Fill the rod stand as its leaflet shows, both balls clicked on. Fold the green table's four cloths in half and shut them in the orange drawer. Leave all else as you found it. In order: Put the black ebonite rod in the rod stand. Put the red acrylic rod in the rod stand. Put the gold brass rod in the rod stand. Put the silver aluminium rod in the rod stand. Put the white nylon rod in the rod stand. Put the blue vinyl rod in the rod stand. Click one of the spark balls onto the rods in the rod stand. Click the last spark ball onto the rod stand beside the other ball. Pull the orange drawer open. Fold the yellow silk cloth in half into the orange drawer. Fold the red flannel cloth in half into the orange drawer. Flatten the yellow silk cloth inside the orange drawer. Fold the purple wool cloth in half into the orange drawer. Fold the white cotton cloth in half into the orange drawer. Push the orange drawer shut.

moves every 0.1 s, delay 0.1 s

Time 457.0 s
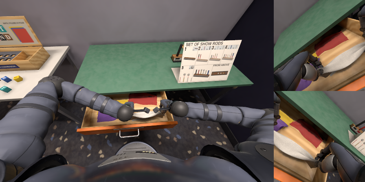C554 R544648314501599488492512599000t516537624i523552626m505552626r488547622l473549609e624582276 L492648310506599489507488401000t516458623i522445626m504445625r488451622l473449609e415573307 E497554

R500518504501500500500 L500518505e502507499
R499516509 L500516509501500500500e502504500
R499515513502500500500 L499514513502500500500e502504499
R499513515 L499513514502500500500e501504499
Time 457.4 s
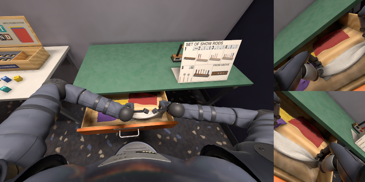C554 R544655317501599489492511599000t516537624i523552626m505552626r488547622l473549609e622585276 L492655313506599490507489401000t516458623i522445626m504445625r488451622l473449609e416576306 E497554

R499512515502500500500 L499512515502500500500e501503499
R499511516502500500500 L499512515502500500500e501503499
R498511515502500500500 L499511516503500500500e501504499
R499511516503500500500 L498510517503499500500e502503500
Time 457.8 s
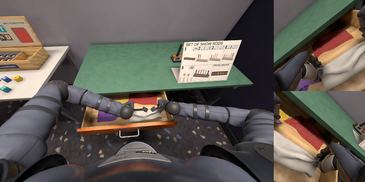C554 R543661324501600492492508599000t516537624i523552626m505552626r488547622l473549609e619588278 L491661320506600493507492401000t516458623i522445626m504445625r488451622l473449609e417578306 E497554

R499510517503500501500 L498510517502499500500
R499509517503500501500 L498509517503500500500
R498509517503500500500 L499509516503500500500
R498509517503500500500 L499509516503500500500
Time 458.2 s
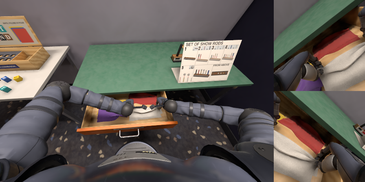C554 R543665331500600496492504600000t516537624i523552626m505552626r488547622l473549609e617590279 L491665327506600497508496400000t516458623i522445626m504445625r488451622l473449609e418579305 E497554

R499509516 L499509516
R499508514502500500500 L499508515502500500500
R499506512502500500500 L499507512502500500500e504501501
R500504508502500500500 L499505508502500500500
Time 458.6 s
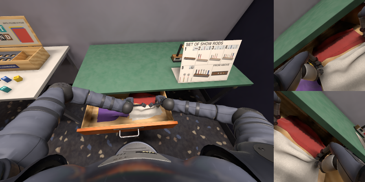C554 R542669338500600499492501600000t516537624i523552626m505552626r488547622l473549609e614592281 L490669334506600499508499400000t516458623i522445626m504445625r488451622l473449609e419581305 E497554

R500502504 L499502504
R500501501
hold
hold
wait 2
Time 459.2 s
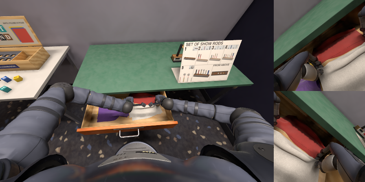C554 R542670339500600500492500600000t516537624i523552626m505552626r488547622l473549609e613593282 L490670335506600501508500400000t516458623i522445626m504445625r488451622l473449609e420581305 E497554

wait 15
Rt501519493i498490496m500496497r500502500l499502500 Lt501487494i499509496m500504498r499498500l499498500
Rt500505497i498503499m499506499r499510501l498510501 Lt500501499i499499499m500495500r499489501l499492501
Rt499491500i499513501m499511500r499520500l499520501 Lt499515501i499488500m500489500r500484501l499481501
Rt499486500i499515500m500514500r500520500l501520500 Lt499519502i499486500m500486500r500483500l500483500
Rt499485501i500515499m500513500 Li500488500m500489500r501490499l501489499
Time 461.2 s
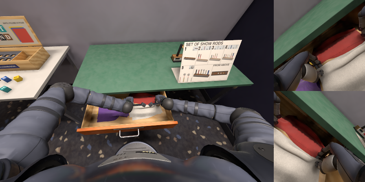C554 R542670339500600500492500600012t516534624i521560626m504560625r487562622l471564610e613593282 L490670335506600501508500400013t515466623i521438625m504438625r487438623l471436611e420581305 E497554

Rt500492500i500508499m500508500l501506499 Lr500494499l501495499
Rt500498500
Ri500500501 Lr500498500l500498500
Ri500499500
Ri500499500
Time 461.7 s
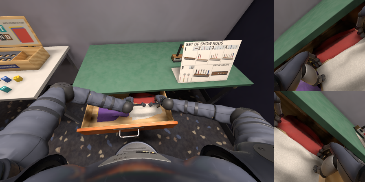C554 R542670339500600500492500600033t515523624i521571626m504571625r487570622l473573609e613593282 L490670335506600501508500400033t515477625i521429625m504429625r487429622l472427609e420581305 E497554

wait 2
R500492498 L500491498
R500482495e506490501 L501482496
R500473494e509486501 L501474494
R501469493e510486500 L501469493
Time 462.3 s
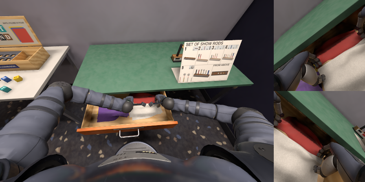C554 R542666339500600500492500600032t515523624i521570626m504571625r487570622l473573609e614591282 L490666334506600501508500400033t515477625i521429625m504429625r488429622l472427610e419579306 E497554

R501466494e510486500 L500466494
R500465495e509486500 L500465495
R500465495e508485501 L500465495
R500466494 L501466494
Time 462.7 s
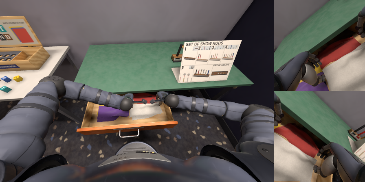C554 R542652336500600500492500600032t515523624i521570626m504571625r487570622l473573609e618585282 L490652332506600501508501400033t515477625i521429625m504429625r488429622l472427610e415572307 E497554

R500466494 L501466493e496481503
R500466494 L501466493e498480503
R501468494 L500468494e497481502
R501471494 L500471494e497484501
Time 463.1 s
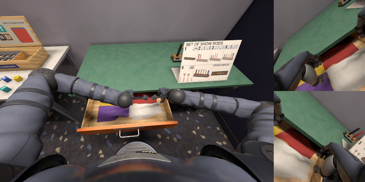C554 R542637333500600500492500600032t515523624i521570626m504571625r487570622l473573609e621579282 L491637329506600501508501400033t515477625i521429625m504429625r488429622l472427610e413563308 E497554

R500477495 L500477495e498486501
R500483497 L500483497
R500491498 L500491499
hold
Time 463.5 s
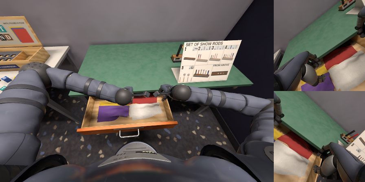C554 R543627331500600500492500600032t515523624i521570626m504571625r487570622l473573609e622575283 L491627327506600501508501400033t515477625i521429625m504429625r488429622l472427610e412558309 E497554

R500500500
hold
B499500500
B492500500
B479500500
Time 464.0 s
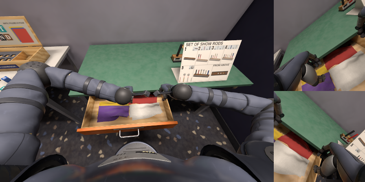C554 R543627331500600500492500600032t515523624i521570626m504571625r487570622l473573609e622575282 L491627327506600501508500400033t515477625i521429625m504429625r488429622l472427610e412557309 E497554

B465500500
B453500500
B444500501
B440500501
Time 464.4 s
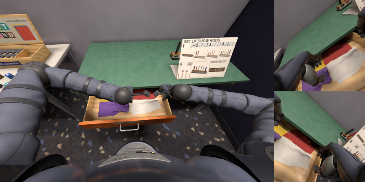C554 R543627331500600500492500600032t515523624i521570626m504571625r487570622l473573609e622575282 L491627327506600500508500400033t515477625i521429625m504429625r488429622l472427610e412557308 E497554

B441500501
B446500500
B455500500
B467500500
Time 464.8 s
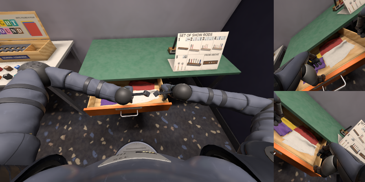C554 R543627331500600500492500600032t515523624i521570626m504571625r487570622l473573609e622575283 L491627327506600501508500400033t515477625i521429625m504429625r488429622l472427610e412557309 E497554

B481500500
hold
hold
L500501502
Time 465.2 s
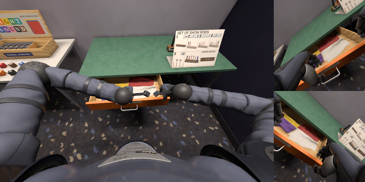C554 R543627332500600500492500600032t515523624i521570626m504571625r487570622l473573609e622575283 L491627327506600501508501400033t515477625i521429625m504429625r488429622l472427610e412557310 E497554

hold
hold
hold
hold
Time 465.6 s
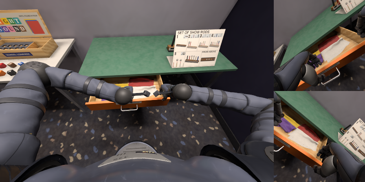C554 R543627331500600500492500600032t515523624i521570626m504571625r487570622l473573609e622575283 L491627327506600501508500400033t515477625i521429625m504429625r488429622l472427610e412557309 E497554

hold
hold
hold
L499507497504500501500t500497499r500502500l500502500
